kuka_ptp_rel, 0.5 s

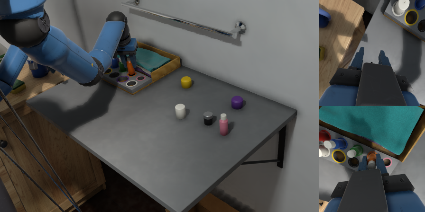R joints -29 36 66 0 -87 0, 624 79 75, 23 12 -97, 47 -88 0, 26. L joints 13 -12 132 0 -99 0, 410 290 92, 36 8 -93, 22 -98 0, 46. Torso joints 687. Base. Camera -323 -1035 846, 57 59 -57, 65 -75 -12

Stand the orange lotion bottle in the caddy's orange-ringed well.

R: PTP_REL {A1 -0.02, A2 -0.20, A3 -0.90, A4 -0.01, A5 1.10, A6 0.02}
R: GRIP(20.5)
